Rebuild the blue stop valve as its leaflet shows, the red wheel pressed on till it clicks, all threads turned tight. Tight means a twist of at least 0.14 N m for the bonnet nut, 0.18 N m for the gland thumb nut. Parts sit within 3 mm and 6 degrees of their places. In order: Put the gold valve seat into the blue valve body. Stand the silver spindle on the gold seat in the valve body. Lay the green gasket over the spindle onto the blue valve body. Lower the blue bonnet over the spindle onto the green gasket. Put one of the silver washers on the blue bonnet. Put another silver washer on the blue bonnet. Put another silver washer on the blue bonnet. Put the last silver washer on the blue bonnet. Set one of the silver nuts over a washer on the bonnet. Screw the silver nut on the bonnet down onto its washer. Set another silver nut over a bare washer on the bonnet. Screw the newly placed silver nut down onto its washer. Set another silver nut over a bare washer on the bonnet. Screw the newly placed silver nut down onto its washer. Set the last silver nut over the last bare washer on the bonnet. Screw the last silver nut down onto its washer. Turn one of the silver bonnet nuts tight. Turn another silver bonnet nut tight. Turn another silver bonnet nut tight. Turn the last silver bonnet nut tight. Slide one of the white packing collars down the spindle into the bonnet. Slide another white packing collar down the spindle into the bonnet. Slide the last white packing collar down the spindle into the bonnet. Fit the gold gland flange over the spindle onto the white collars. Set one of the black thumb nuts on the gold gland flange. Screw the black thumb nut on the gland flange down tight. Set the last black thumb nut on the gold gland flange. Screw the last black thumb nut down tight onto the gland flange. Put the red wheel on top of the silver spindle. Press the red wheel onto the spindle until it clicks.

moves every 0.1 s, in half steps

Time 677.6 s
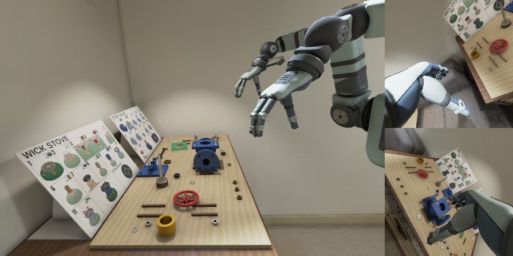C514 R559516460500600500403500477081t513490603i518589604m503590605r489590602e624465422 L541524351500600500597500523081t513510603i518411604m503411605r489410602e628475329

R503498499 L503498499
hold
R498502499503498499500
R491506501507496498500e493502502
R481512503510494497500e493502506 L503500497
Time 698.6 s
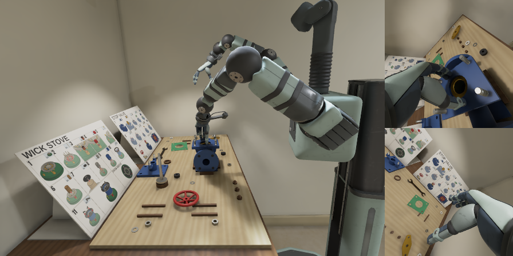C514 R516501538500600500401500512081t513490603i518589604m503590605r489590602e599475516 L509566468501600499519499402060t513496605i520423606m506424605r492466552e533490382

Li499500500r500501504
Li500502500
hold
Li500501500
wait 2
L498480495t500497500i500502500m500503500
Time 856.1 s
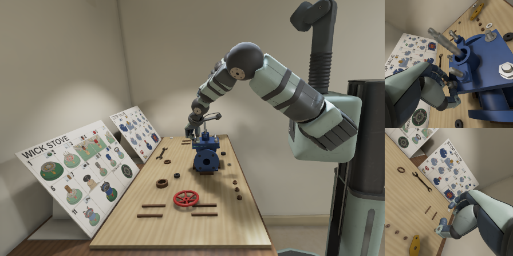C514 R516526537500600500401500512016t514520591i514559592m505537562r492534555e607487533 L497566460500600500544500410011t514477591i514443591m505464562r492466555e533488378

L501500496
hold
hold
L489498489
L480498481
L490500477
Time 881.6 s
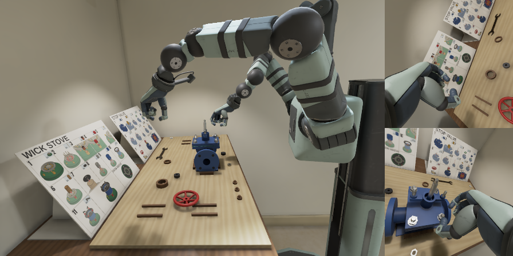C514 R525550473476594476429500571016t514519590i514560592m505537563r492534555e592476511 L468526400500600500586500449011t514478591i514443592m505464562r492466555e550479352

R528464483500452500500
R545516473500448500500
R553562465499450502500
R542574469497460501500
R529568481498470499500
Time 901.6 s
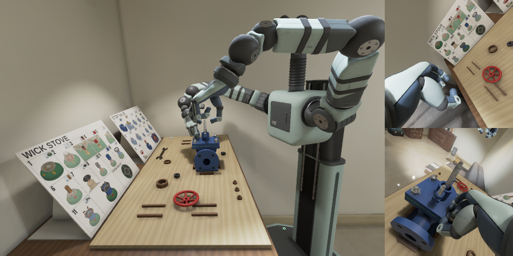C514 R501566481534594497491500400012t514522591i514557591m505536562r492534555e537509551 L506526375500600500600500499011t514478591i514443592m505464562r492466555e600479374

R450504512
R456504487
R485502473
R529498475
R556494490
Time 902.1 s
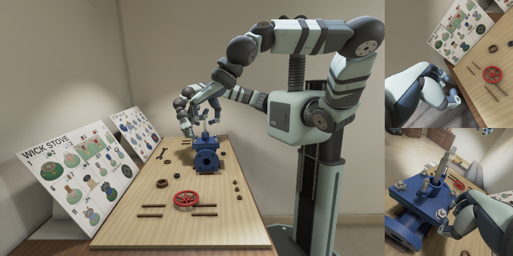C514 R497567477534594497491500400013t510521591i514557591m505536562r492534555e535509545 L504526376500600500600500499011t514478591i514443592m505464562r492466555e600479374

R550496505
R524498510
R494502510
R476502506
R480502503
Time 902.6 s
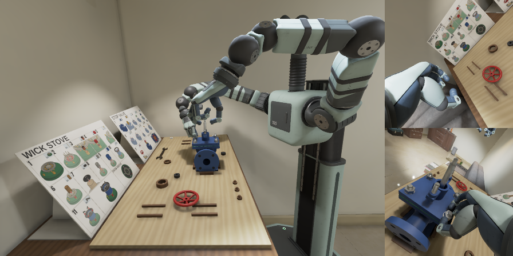C514 R499566478534594497491500400012t515522590i514557591m506536562r492534555e536508548 L505526375500600500600500499011t514478591i514443592m505464562r492466555e600479374

R492500503
hold
hold
R519498501e499510508
R529500503
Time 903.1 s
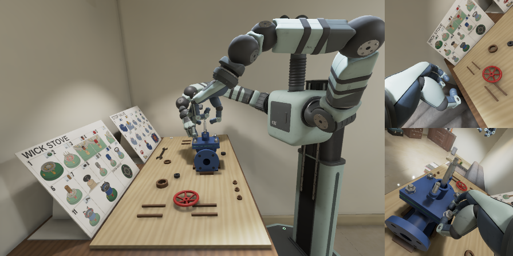C514 R500566479534594497491500400012t515522590i514557591m506536562r492534555e536509549 L505526375500600500600500499011t514478591i514443592m505464562r492466555e600479374

R523500511
R510502519
R477504519
R451504509
R453504488
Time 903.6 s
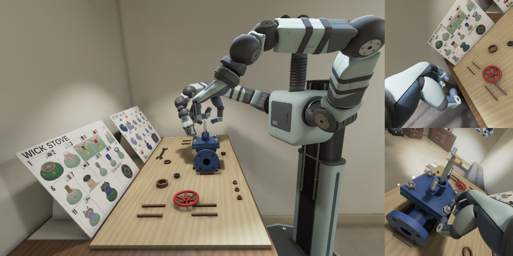C514 R496566481534594497491500400013t515522590i514559592m505536562r492534555e536509548 L506526375500600500600500499011t514478591i514443592m505464562r492466555e600479374

R481504473
R525500475
R555496492
R552496516
R523496529
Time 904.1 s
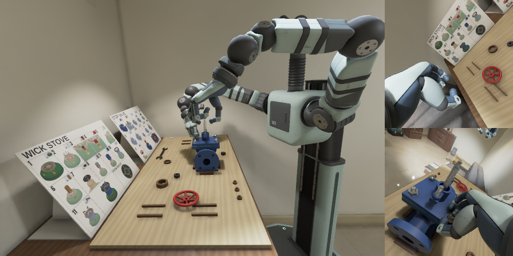C514 R502566479534594497491500400012t514522591i514557591m505537562r492534555e536509550 L505526376500600500600500499011t514478591i514443592m505464562r492466555e600479374

R481504527
R448506512
R455506489
R482504474
R527498476
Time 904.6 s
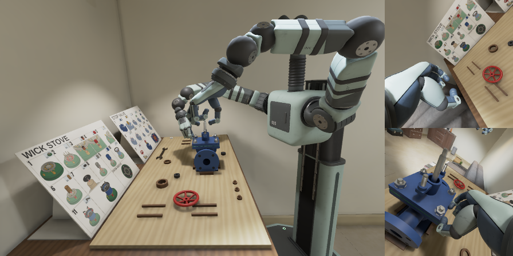C514 R495567477535594497491500400012t514522590i514557591m505536562r492534555e534509544 L504526375500600500600500499011t514478591i514443592m505464562r492466555e599479374

R555496492
R550496515
R520496530e507506524
R482504529
R450506512
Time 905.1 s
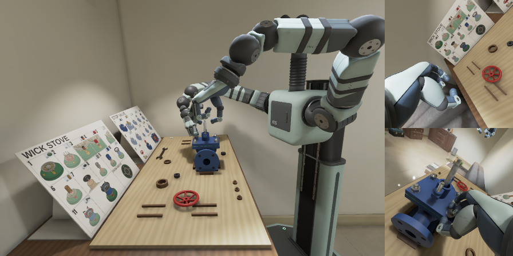C514 R500566481534594497492499400014t515522590i515560592m505536562r492534555e536509550 L506526375500600500600500499011t514478591i514443592m505464562r492466555e600479374

R455506489
R482504474
R527498476
R556496490
R549496507
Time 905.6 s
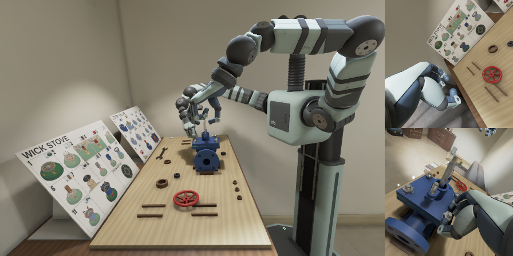C514 R501567477534594497491500400013t513521591i514557591m505537562r492534555e535510548 L504526376500600500600500499011t514478591i514443592m505464562r492466555e600479374

R521496513
R494502510
R476504506
R480504503
hold
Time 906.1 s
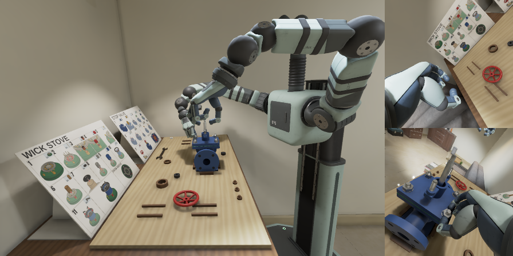C514 R498567479534594497491500400012t515522590i514557591m505536562r492534555e535509547 L504526375500600500600500499011t514478591i514443592m505464562r492466555e600479374

hold
hold
hold
hold
R499500502
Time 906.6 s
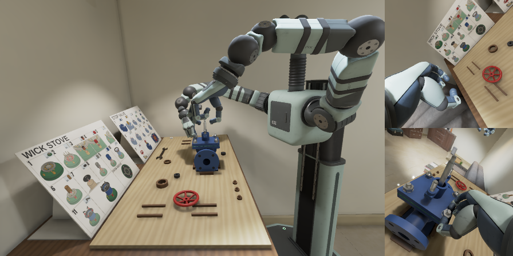C514 R498567479534594497491500400012t515522591i514557591m505536562r492534555e535509548 L505526375500600500600500499011t514478591i514443592m505464562r492466555e600479374

R499502502
R502500501
hold
hold
hold
R502500501500486500500i500501500
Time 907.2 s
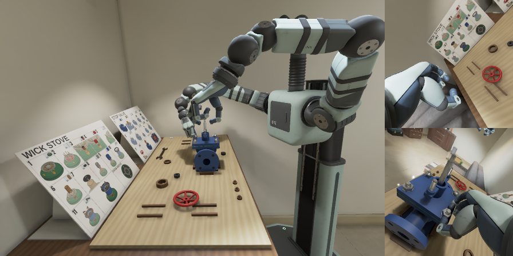C514 R498567479534594497493500400012t515522590i514557591m505536562r492534555e535509547 L505526376500600500600500499011t514478591i514443592m505464562r492466555e600479374

R502500501500470500500
R503500497500466500500
R503500497500466500500
R502500501500466500500
R504498501500466500500
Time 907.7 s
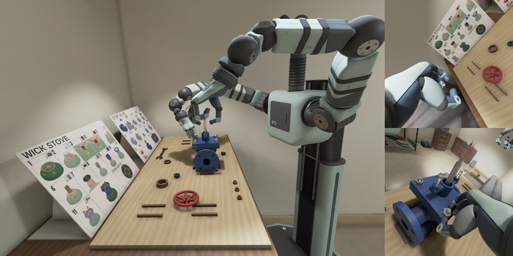C514 R498567479534594508524500403013t515522590i514558591m505536562r492534555e533506534 L505526375500600500600500499011t514478591i514443592m505464562r492466555e600479374

R504498501500466500500
R504500501500468500500
R504500501500480500500
hold
hold
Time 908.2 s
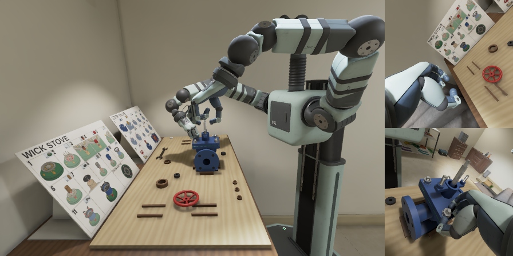C514 R498567479531594514542500409013t515522590i514558591m505536562r492534555e533504524 L505526375500600500600500499011t514478591i514443592m505464562r492466555e600479374

hold
hold
hold
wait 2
R504498501t500502500i500499500
R504498500501500503500t500505500i500495500
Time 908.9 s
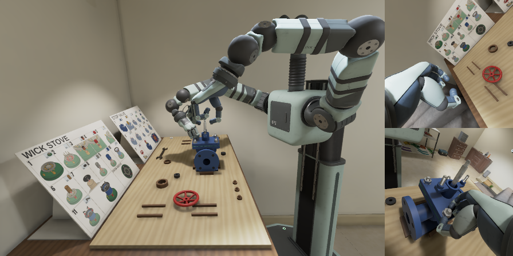C514 R498567479531594514542500409011t515523590i514557591m505536562r492534555e533504524 L505526375500600500600500499011t514478591i514443592m505464562r492466555e600479374

R503498499501502503500
R503498499500504500500i501495500
R502498501500506500500t500498500i500499500
R502498501500508500500t501511494i502489494m500500499r500500499
R504498501500512500500t503522486i505480485m500500497r500500497
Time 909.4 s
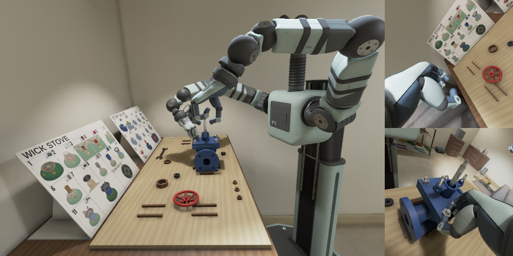C514 R498567479532594513537501407007t515525590i515552591m506536562r492534555e533504526 L505526375500600500600500499011t514478591i514443592m505464562r492466555e600479374

R504500501500516500500t503525484i505479484
R504498501499526502500t503520489i504482489m500500497
R502498501499534502500t502516492i503485492m500500497r500500498e499518547
R502498501500536500500t503516491i503484490r500500498
R503498499500536500500t504519489i504482488m500500497r500500498
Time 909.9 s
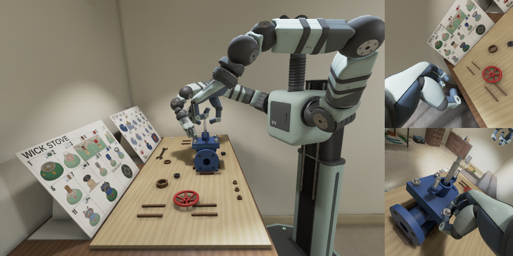C514 R498567479534594504510501400005t512526590i516551591m506536557r492534551e533507537 L505526376500600500600500499011t514478591i514443592m505464562r492466555e600479374

R504498500498538499500t505522487i504480485r500500498
R504498500498538499500t506524484i504479482m500500497r500500498
R504496500500536500500t507527482i505477480r500500498
R504496500500536500500t507528480i506476478r500501498
R504496500499538502500m500501499
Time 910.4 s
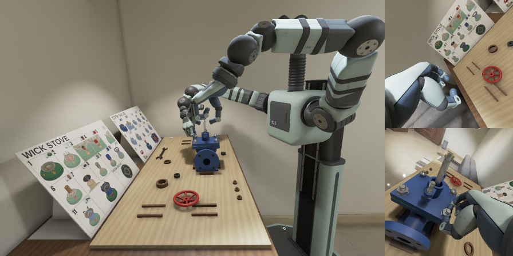C514 R498567479533594492474501403005t512527590i515552592m506536554r492535548e536512552 L505526376500600500600500499011t514478591i514443592m505464562r492466555e600479374

R505498498499538502500m500501499
R503498497498536499500
R503498497498536499500m500501499r500501499
R503498497500538500500
R503498499500538500500
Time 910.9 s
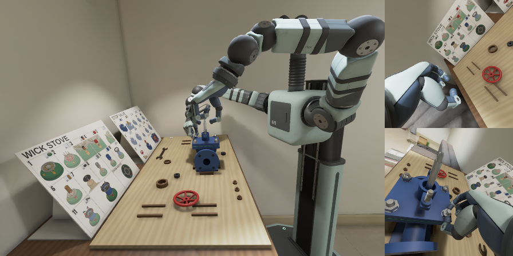C514 R498567479528594481442501418005t509527590i515552592m506538552r492536547e540515561 L505526376500600500600500499011t514478591i514443592m505464562r492466555e600479374

R503498499499538502500
R503498499499538502500e507510514
R501498498500536500500t511527480i506475477
R501498498500536500500
R501498498500538500500
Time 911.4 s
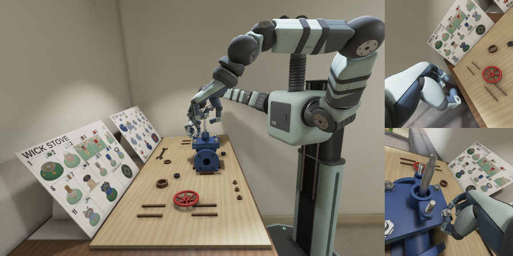C514 R498567479519594473418500443005t510527590i516552592m506538552r492536547e543516565 L505526376500600500600500499011t514478591i514443592m505464562r492466555e600479374

R501498498498536499500
R501498496500522500500
R501498496500508500500
hold
hold
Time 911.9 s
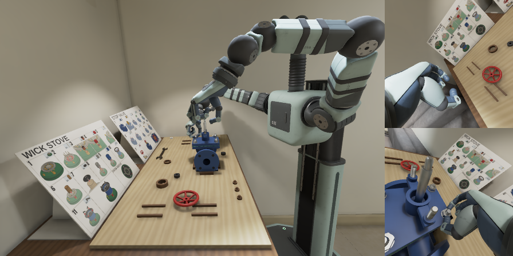C514 R498567479516594470411500454005t510527590i516552592m506538552r492536547e543515565 L505526376500600500600500499011t514478591i514443592m505464562r492466555e600479374

R501498496500516500500
R501498496500532500500t511527479
R503498497500538500500
R503498497500538500500
R501498496500538500500
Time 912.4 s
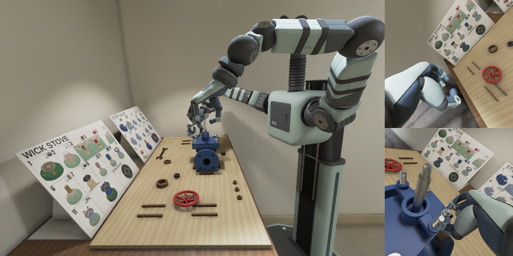C514 R498567479506594466402500482005t510527590i516552592m506538552r492536547e542512562 L505526376500600500600500499011t514478591i514443592m505464562r492466555e600479374

R501498496500536500500
R501498496502522501500e486492475
R501498496502508501500
hold
Rt512527479i507475477
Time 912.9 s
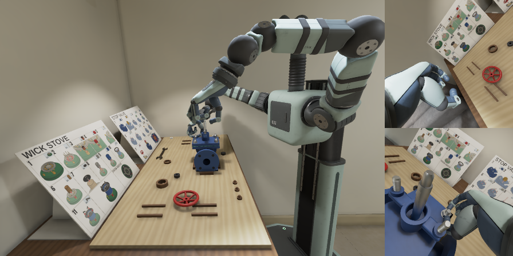C514 R498567479501594466400499495005t511527590i516552592m506538552r492536547e540510558 L505526376500600500600500499011t514478591i514443592m505464562r492466555e600479374

R503498499500500500500
hold
hold
hold
R502498501500500500500
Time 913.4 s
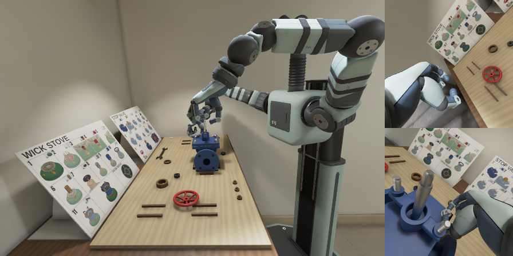C514 R498567479501594466400499494006t514527591i515552592m506538552r492536547e541510559 L505526376500600500600500499011t514478591i514443592m505464562r492466555e600479374

hold
hold
hold
R503498499t508528480i507477479
R501498498501496498500t504515492i503486491
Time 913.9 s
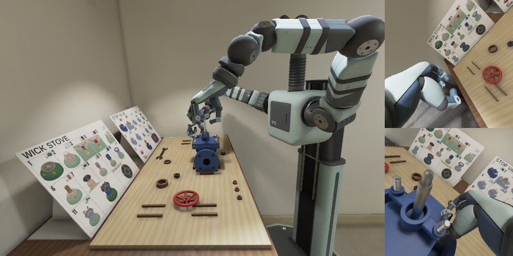C514 R498567479502594466400499493006t515527591i515552592m506538552r492536547e541510559 L505526376500600500600500499011t514478591i514443592m505464562r492466555e600479374

R501496496501488498500t499500500i500499500
R501496496500484500500t500499500i500501500
R501496496500482500500
R501496498500484500500t500499500i500502500
R500496500500488500500t500499500i500502500
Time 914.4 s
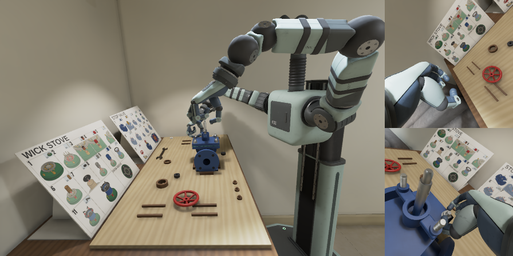C514 R498566478507594467402500479009t515524591i515553592m506538552r492536547e542512562 L505526375500600500600500499011t514478591i514443592m505464562r492466555e600479374

Rt499495500i499505500m500500501r500500501
Rt499493499i499505499m500499504r500499504
Rt499495499m500498506r500498506
Rt500499500i500502500m500499506r500498506
R504500501499496502500t500502500i500499500m500500506r500499505
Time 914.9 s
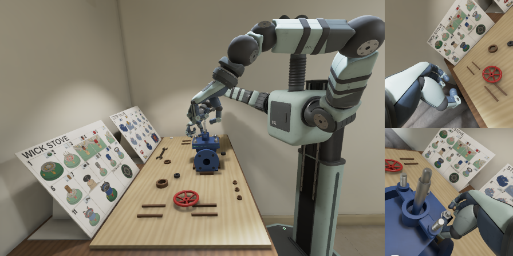C514 R498566478508594467403500477016t514519590i514558591m506536559r492534553e542512562 L505526375500600500600500499011t514478591i514443592m505464562r492466555e600479374

R502500501499482502500i500497499
R502502501500468500500t501510497i502490496m500500501r500501500
R500502500500462500500t500501500i500499500m500500501r500500501
R500500500500462500500i499503501
R500498500500462500500
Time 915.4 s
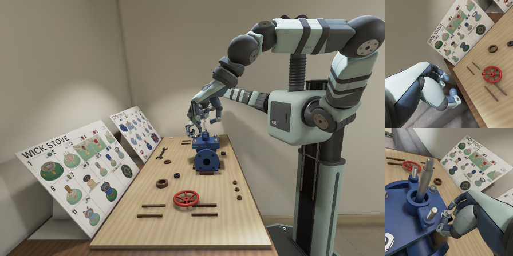C514 R498567478517594471414500449012t514522590i514556591m506537562r492534555e543515565 L505526376500600500600500499011t514478591i514443592m505464562r492466555e600479374

R503500499500462500500
R503500499500462500500
R503498499502460501500e488506487
R501498498500460500500
R500500500500462500500
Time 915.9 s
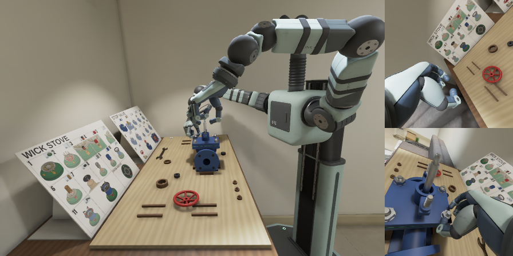C514 R498567478527594479439500421014t514521590i514558591m506537562r492534555e541516563 L505526376500600500600500499011t514478591i514443592m505464562r492466555e600479374

R502500501500462500500
R503498499500462500500
R503498499500462500500
R503498499500464500500
R502498501499478502500
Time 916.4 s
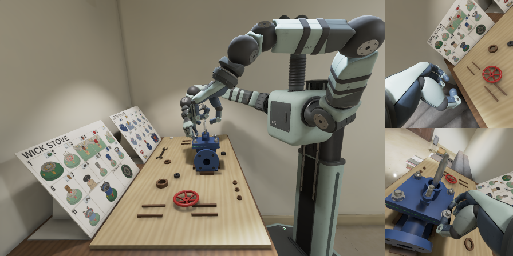C514 R498567478533594489469500405014t514521590i514558591m506537562r492534555e537514556 L505526375500600500600500499011t514478591i514443592m505464562r492466555e600479374

R502498501
hold
hold
R504500501503502499500t500503500i500497500
R503500503t501505500i501496500
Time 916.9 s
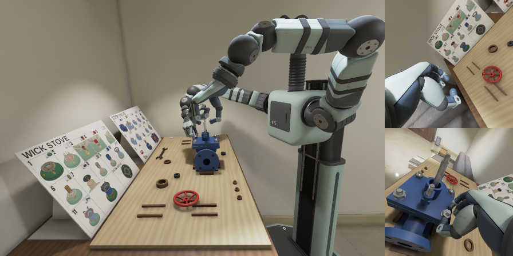C514 R498567479533594490469501405012t514522590i514556591m506537562r492534555e537513555 L505526376500600500600500499011t514478591i514443592m505464562r492466555e600479374

R503500503500502500500i501496500
R503500503500502500500t500503500i500495500
R502498501500502500500t500498500i500496500
R502498501500504500500i499500500
Rt501510495i502489494m500500499r500500499
